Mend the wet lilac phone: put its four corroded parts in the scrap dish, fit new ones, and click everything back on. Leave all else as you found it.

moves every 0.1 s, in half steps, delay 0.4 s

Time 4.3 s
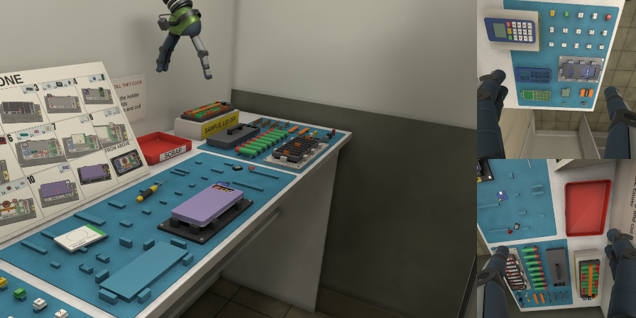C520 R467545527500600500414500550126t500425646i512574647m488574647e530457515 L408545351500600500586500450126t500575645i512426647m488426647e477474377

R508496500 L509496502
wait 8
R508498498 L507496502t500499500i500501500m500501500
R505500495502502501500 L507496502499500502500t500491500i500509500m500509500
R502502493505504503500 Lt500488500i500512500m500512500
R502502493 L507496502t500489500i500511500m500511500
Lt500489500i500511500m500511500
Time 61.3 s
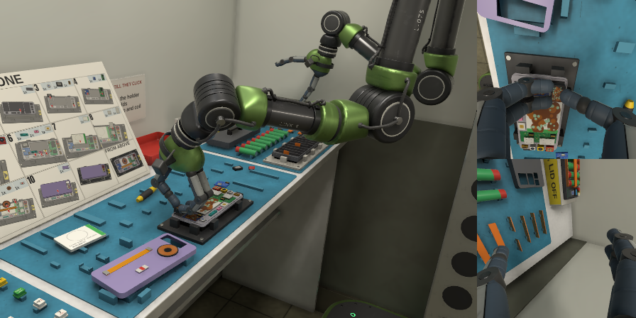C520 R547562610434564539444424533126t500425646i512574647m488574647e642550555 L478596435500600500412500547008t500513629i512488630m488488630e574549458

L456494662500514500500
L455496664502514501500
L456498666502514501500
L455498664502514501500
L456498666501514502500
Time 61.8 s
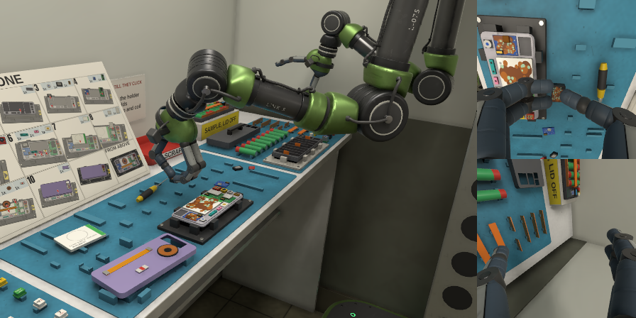C520 R547562610434564539444424533126t500425646i512574647m488574647e642550555 L473589455500600500415500552008t500513629i512488630m488488630e571549459

L455496664501514502500
L455496664501514502500
L455496664502514501500
L455496664502512501500
L457496664502514499500
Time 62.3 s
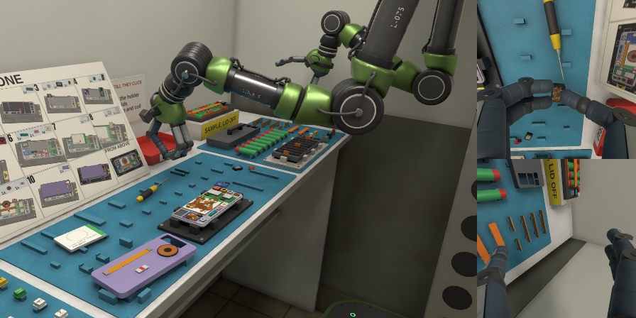C520 R547562610434564539444424533126t500425646i512574647m488574647e642550555 L463589487500600500420500560008t500513629i512488630m488488630e562547464

L457496664502514499500
L458498659501514502500
L459504651501512502500
L471514616501510502500
L482524578
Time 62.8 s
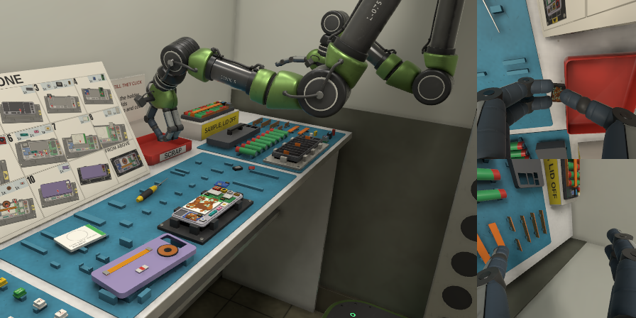C520 R547562610434564539444424533126t500425646i512574647m488574647e642550555 L454589518500600500425500567008t500513629i512488630m488488630e547542475

L492526540
L497520518
hold
hold
Li500503499
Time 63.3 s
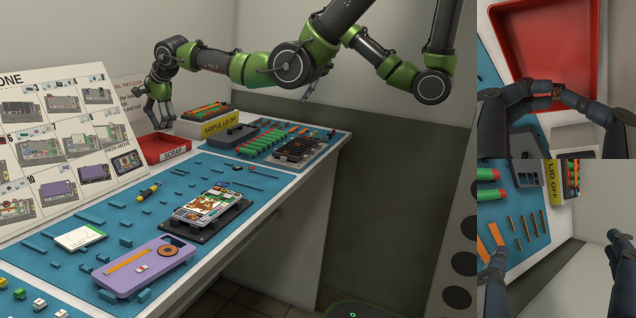C520 R547562610434564539444424533126t500425646i512574647m488574647e642550555 L447591545500600500431500572008t500513629i512488630m488488630e534531489

hold
hold
L503514497
L504530499
L504548499
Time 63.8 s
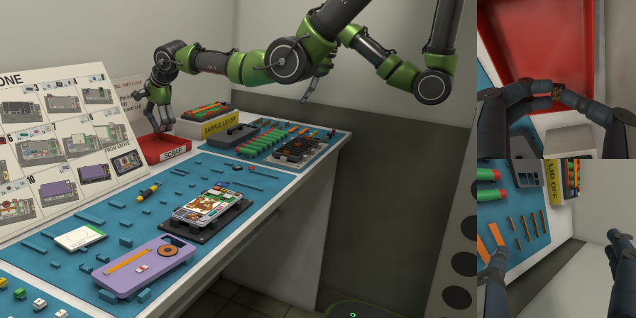C520 R548562610434564539444424533126t500425646i512574647m488574647e642550555 L446594547500600500431500573008t500513629i512488630m488488630e533530491

L502554501500502500500
L502552499
L502542499
hold
L502512499
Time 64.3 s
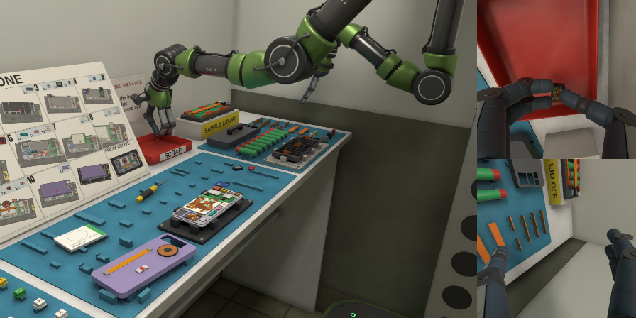C520 R548562610434564539444423533126t500425646i512574647m488574647e642550555 L446597547500600500431500573008t500513629i512488630m488488630e533529491

hold
hold
hold
hold
Lt500497499i500502500m500502499
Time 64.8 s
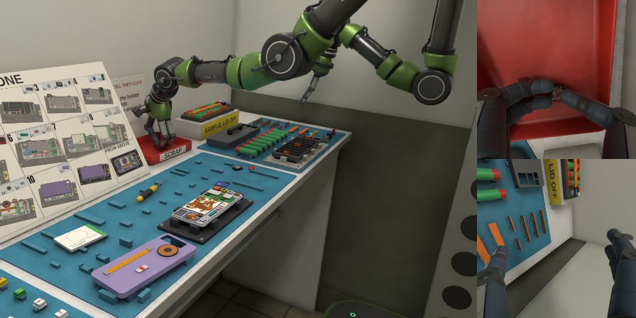C520 R547562610434564539444424533126t500425646i512574647m488574647e642550555 L446605547500600500432500573008t500513629i512488630m488488630e531528492

L501494498t500500501i500501500m500501500
L501490498t500502500i500498500m500498500
L501482498
L504466499
L503448495t500501500
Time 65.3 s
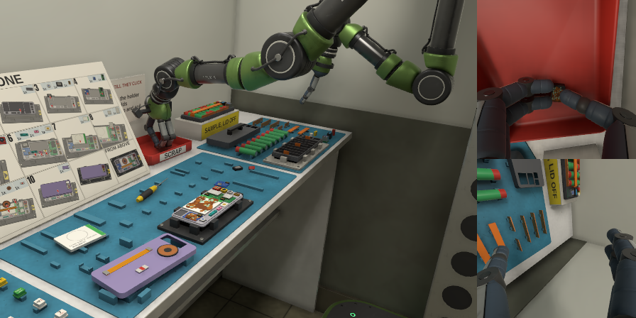C520 R547562610434564539444424533126t500425646i512574647m488574647e642550555 L446605548500600500432500573008t500513629i512488631m488488631e531528492

L509422479500498500500i500499500m500499500
L516410452501496502500
L529424411501492502500t500501500
L541452374502490501500
L549478349502488501500
